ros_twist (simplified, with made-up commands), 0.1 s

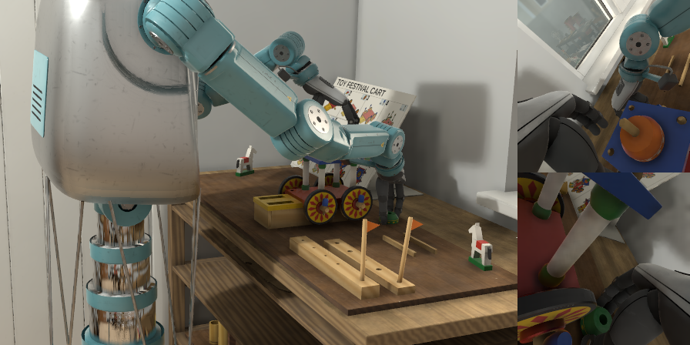R 605 -51 787, 0 1 -100, 77 64 1, 39, tips 15 19 125, 21 73 125, 4 73 125. L 508 59 959, 1 0 -100, -88 47 -1, 66, tips 15 -6 124, 21 -87 125, 4 -87 125. Base. Camera -366 -1599 1307, 38 90 -23, 92 -38 2

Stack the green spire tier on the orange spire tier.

right_twist: {linear: {x: 0.000, y: 0.000, z: 0.000}, angular: {x: 0.00, y: 0.00, z: 0.00}}
right_gripper: {position: 0.025}
right_thumb: {thumb_x: 0.004, thumb_y: 0.065, thumb_z: -0.010}
right_index: {index_x: -0.005, index_y: -0.039, index_z: -0.005}
right_middle: {middle_x: 0.000, middle_y: 0.000, middle_z: 0.000}
left_twist: {linear: {x: 0.041, y: 0.082, z: -0.046}, angular: {x: 0.00, y: 0.01, z: 0.46}}
left_gripper: {position: 0.067}
left_thumb: {thumb_x: 0.000, thumb_y: 0.000, thumb_z: 0.000}
left_index: {index_x: 0.000, index_y: 0.000, index_z: 0.000}
left_middle: {middle_x: 0.000, middle_y: 0.000, middle_z: 0.000}
cmd_vel: {linear: {x: 0.000, y: 0.000}, angular: {z: 0.00}}
